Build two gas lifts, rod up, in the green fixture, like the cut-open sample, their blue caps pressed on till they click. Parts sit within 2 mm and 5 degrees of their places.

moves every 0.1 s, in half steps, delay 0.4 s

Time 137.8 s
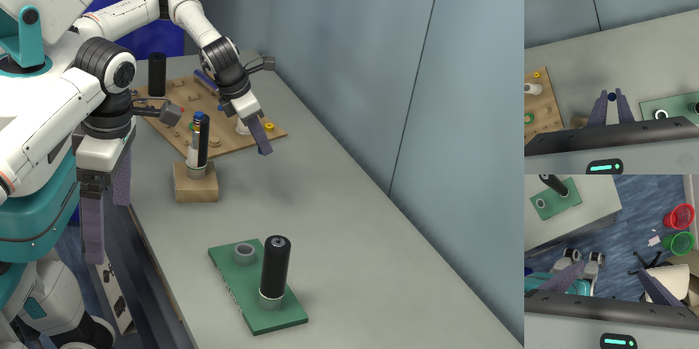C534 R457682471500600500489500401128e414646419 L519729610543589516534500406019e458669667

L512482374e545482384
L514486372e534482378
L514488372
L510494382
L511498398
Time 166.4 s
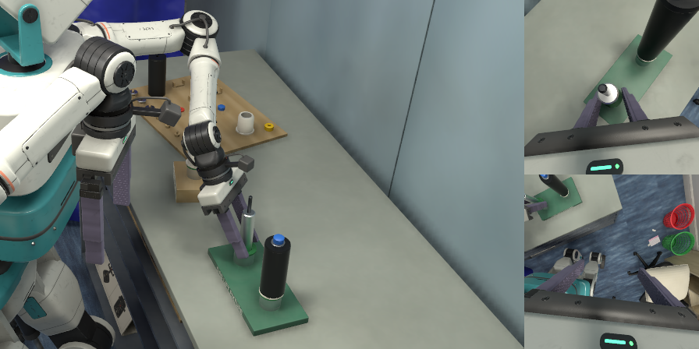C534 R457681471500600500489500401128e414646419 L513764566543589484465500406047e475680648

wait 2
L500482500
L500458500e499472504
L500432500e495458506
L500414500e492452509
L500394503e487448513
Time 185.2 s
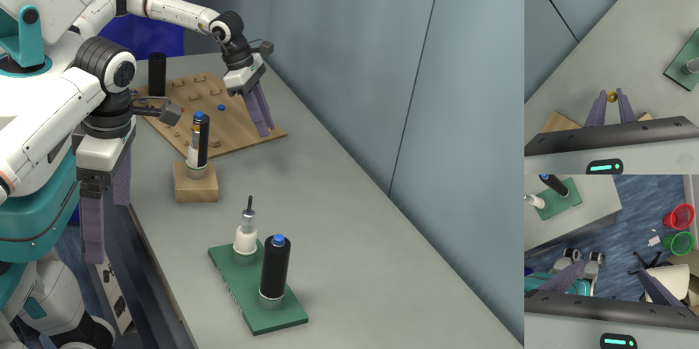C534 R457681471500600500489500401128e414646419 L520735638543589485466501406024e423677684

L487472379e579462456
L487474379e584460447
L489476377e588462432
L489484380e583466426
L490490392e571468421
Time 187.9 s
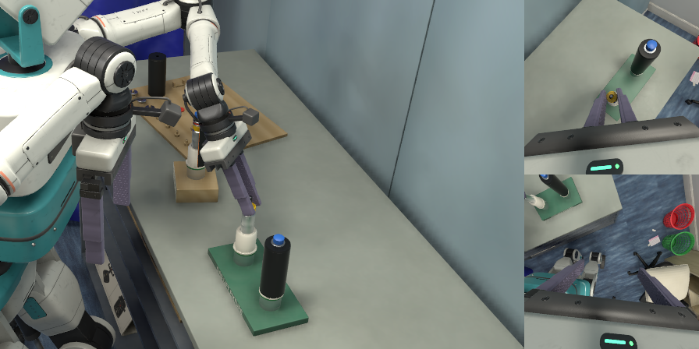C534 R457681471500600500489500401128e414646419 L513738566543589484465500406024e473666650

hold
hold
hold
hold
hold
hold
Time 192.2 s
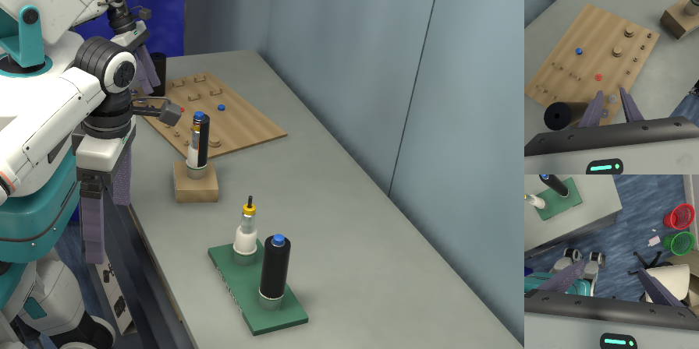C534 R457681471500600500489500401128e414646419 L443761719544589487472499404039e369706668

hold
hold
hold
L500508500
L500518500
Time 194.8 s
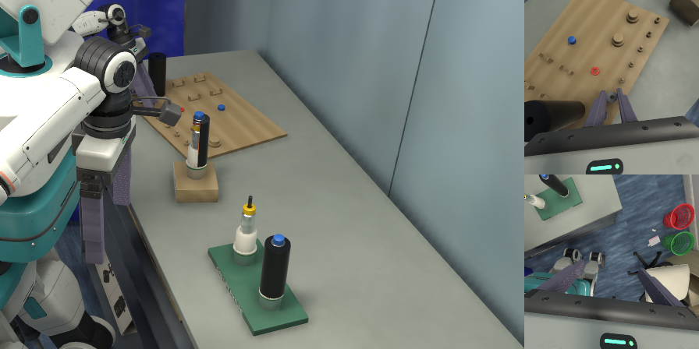C534 R457681471500600500489500401128e414646419 L443768719544589487472500404025e369708667

L558430419e499488504
L569442415e511490512
L576452412497502500500e524488522
L583462413498504499500e534488528
L588468414e546486532
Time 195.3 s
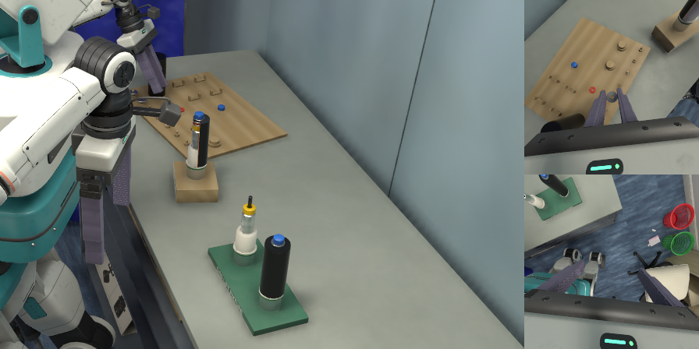C534 R457682471500600500489500401128e414646419 L452748706543589488472501404025e366704667

L589472415498502499500e556482535
L588474414e565476537
L584476409498502499500e569474535
L580476405e576466533
L572474401498502499500e580462529
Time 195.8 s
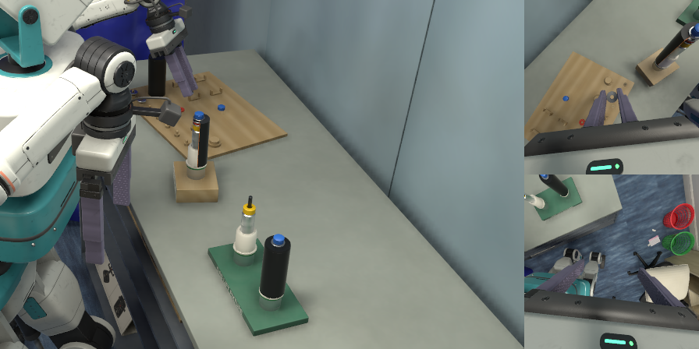C534 R457681471500600500489500401128e414646419 L476736679543589487470501405025e377699675

L562472395498502499500e582460523
L551466389498502499500e584456517
L539464385498502499500
L528462383498502499500
L519462381
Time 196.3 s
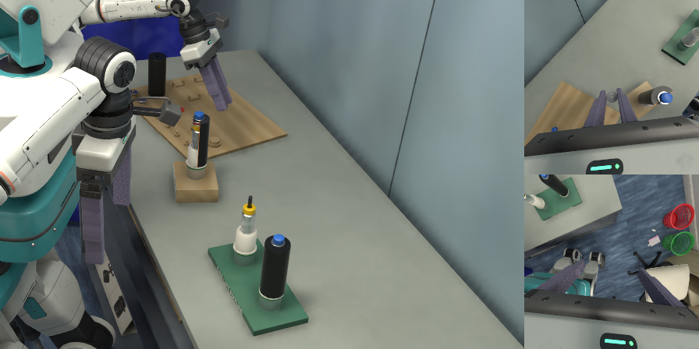C534 R457681471500600500489500401128e414647419 L497729652543589486468500405025e400689684

L512460381498502499500
L509460381e597436473
L507462380497502500500e597426460
L509464378e600430447
L511468378e599432431
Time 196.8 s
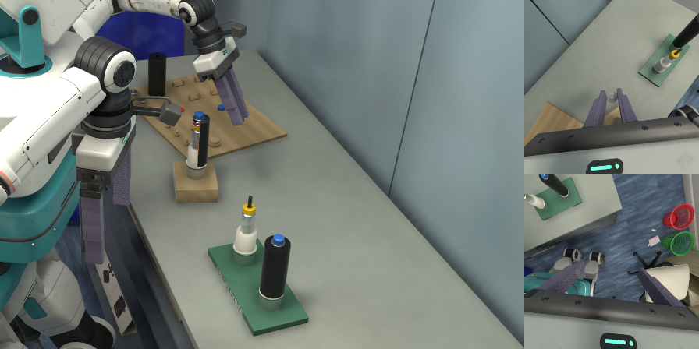C534 R457681471500600500489500401128e414646419 L504720623543589486467501406025e420677684

L516476379498502499500
L523494382
L527516391
L524546419e558492431
L519568451498502499500e540512457
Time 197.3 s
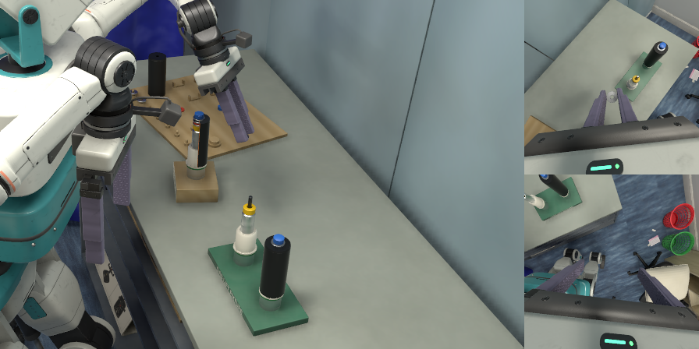C534 R457681471500600500489500401128e414646419 L508709586543589485466501406025e454654666

L510566478e524522480
L502552494
L500536500
L502524501
hold
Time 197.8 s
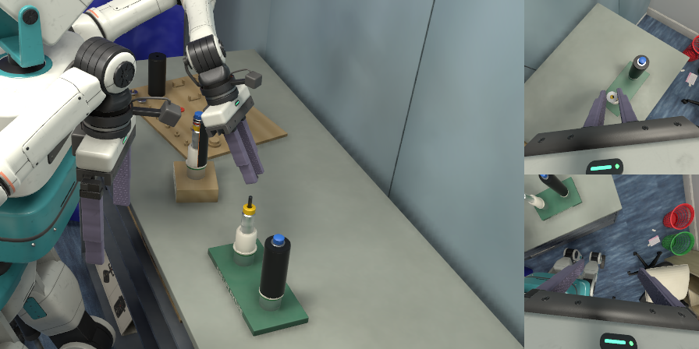C534 R457681471500600500489500401128e414646419 L513722566543589484465500406025e469653650

L499504502
L499500502
hold
hold
hold
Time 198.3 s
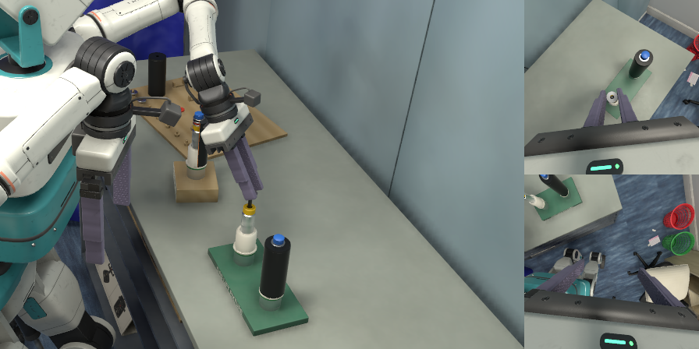C534 R457681471500600500489500401128e414647419 L513728566543589484465500406025e470656650

L500508500
L500518500
L500526500
L500530500
L500528500
L500522500
L500510500
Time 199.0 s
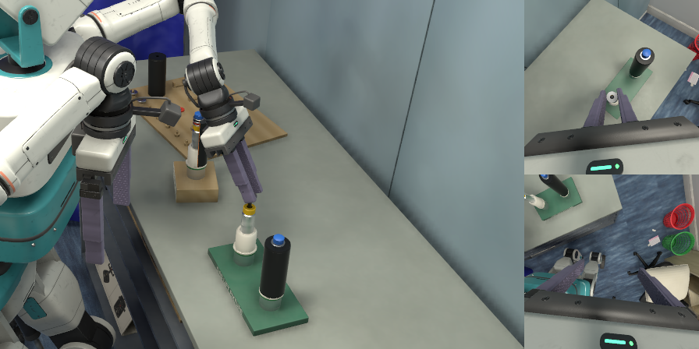C534 R457681471500600500489500401128e414647419 L513730566543589484465500406025e470657650

hold
hold
L500500500500500500515
hold
hold
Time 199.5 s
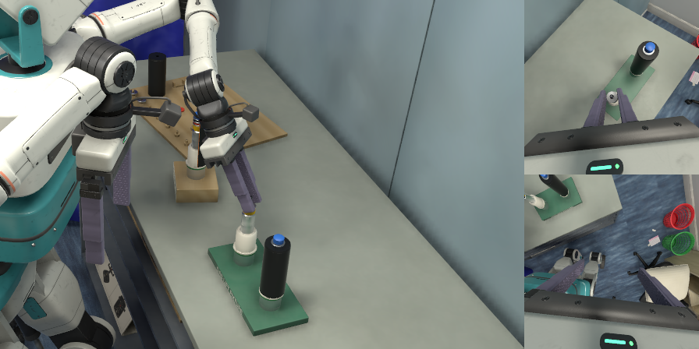C534 R457681471500600500489500401128e414647419 L513736566543589484465500406025e472660650

hold
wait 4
L500480500
L499458504
L495444522500498500500e476472520
L490442544502494501500
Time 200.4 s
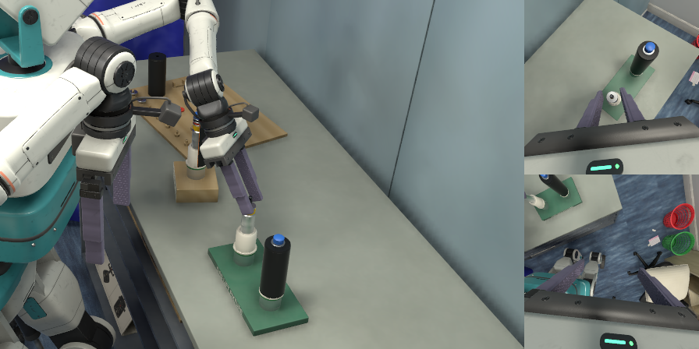C534 R457681471500600500489500401128e414647419 L513736566543589484465500406040e472660650

L489460581500492500500
L486486612500490500500
L491508629500488500500
L499522631502486501500e407546579
L506530629502484501500e407544564
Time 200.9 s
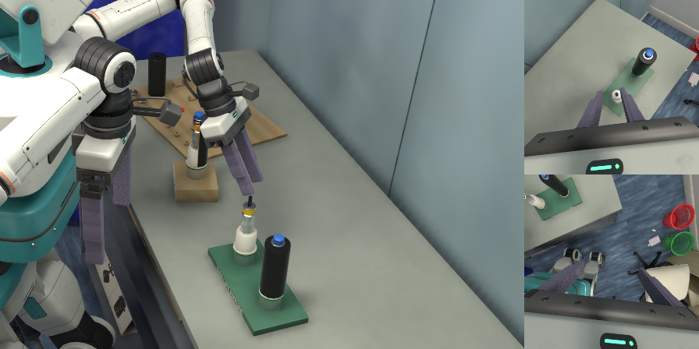C534 R457682471500600500489500401128e414646419 L512723573543589485468500405040e463656659

L511532630502484501500
L511534630502484501500
L506534629502482501500
L501534629503482500500
L494532629501482498500
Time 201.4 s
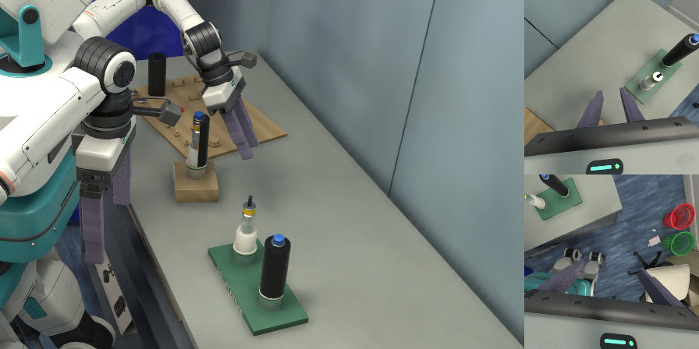C534 R457682471500600500489500401128e414647419 L511727609545589490480500402040e437669679

L479532627500482500500
L468530626502482501497
L451526620503482500497e413544493
L440522616501482498500
L430520608500482500500
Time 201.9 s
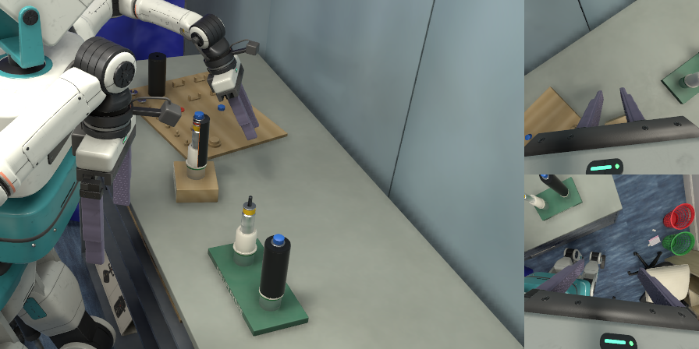C534 R457681471500600500489500401128e414647419 L511736641545589497494499400040e418679685

L423522605502484501500
L420522602502484501500e419532470
L418524601502486501500e428528468
L421530601502488501500e441518471
L425536602502488501500e452512474
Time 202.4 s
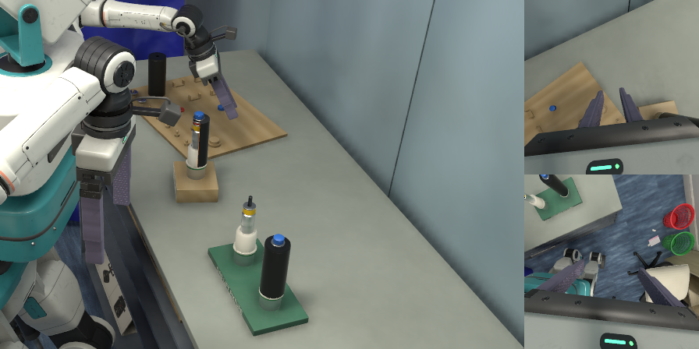C534 R457681471500600500489500401128e414646419 L497743674546589504511499401037e392691682

L434546604500492500500e470514480
L444552601500494500500e486512489
L456556586e501514496
L471556564e508514499
L485546537e507510501
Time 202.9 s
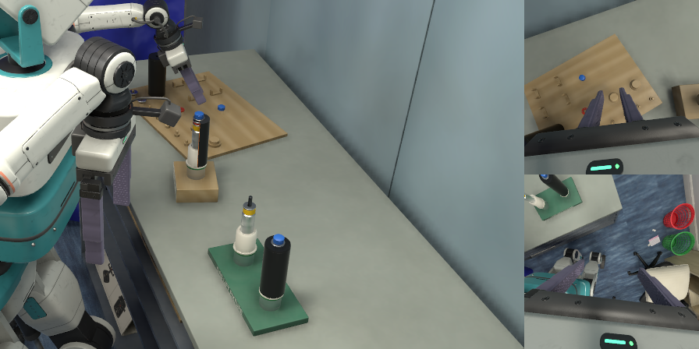C534 R457681471500600500489500401128e414646419 L473752706544589511524500403037e372698673

L497534513e503506500
L502520501e503506500
L500510500
L500504500
hold
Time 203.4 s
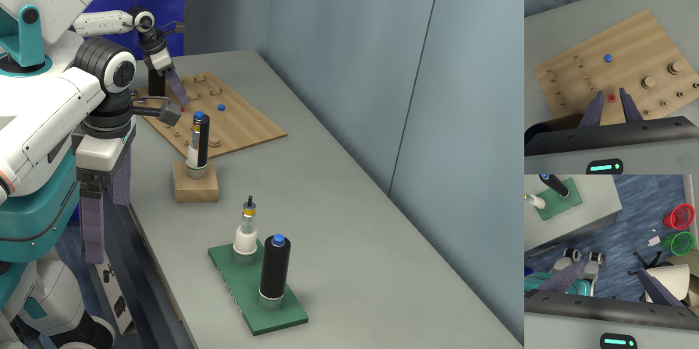C534 R457682471500600500489500401128e414647419 L464766724544589511526499403037e373701673

hold
L498510499
L496520499
L496520499
L498514499
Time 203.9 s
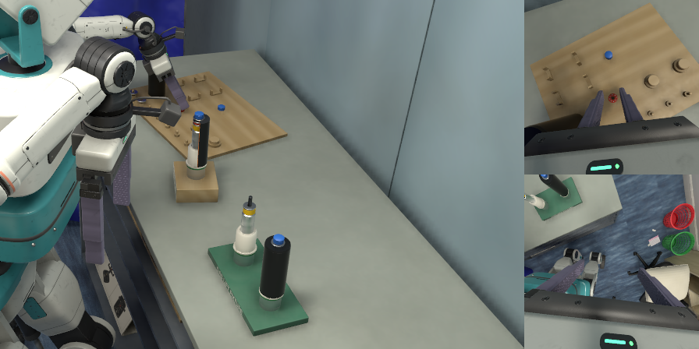C534 R457681471500600500489500401128e414646419 L465769724544589512526500403037e374702673

hold
L500502500
L500502500500500500478
hold
hold
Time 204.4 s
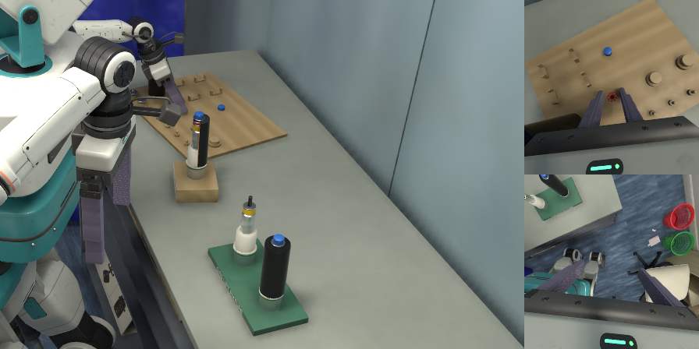C534 R457681471500600500489500401128e414646419 L464772723544589512526500403037e374702672

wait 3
L499502502500500500492
hold
hold
L500502500
hold
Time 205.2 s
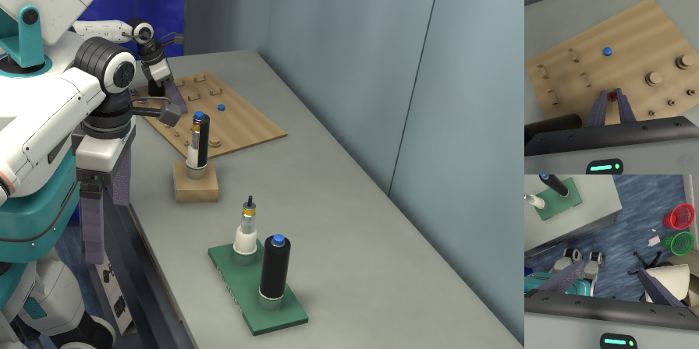C534 R457682471500600500489500401128e414646419 L464772723544589512526500403023e373702672

L500500500
L500484500
L503464497e499494502
L509450479500502500500e494490501
L518442458500504500500e490484500
L531440433500508500500e493482502
L546440411500510500500e502484507
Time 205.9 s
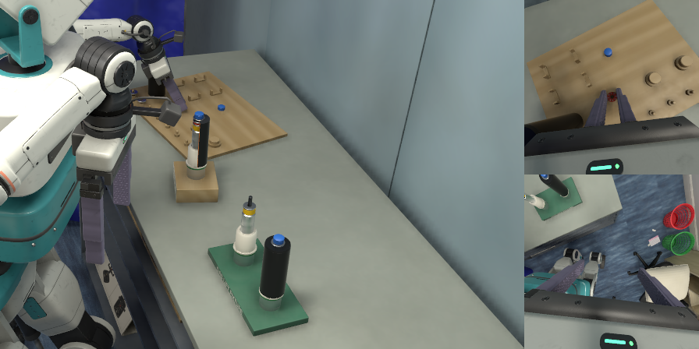C534 R457681471500600500489500401128e414646419 L464769723544589512526500403023e373702672

L558446403500512500500e517486514
L565454401499514502500e532486521
L573464400497516500500e545486527
L579472402498516499500e560482531
L579476402498516499500e570478531
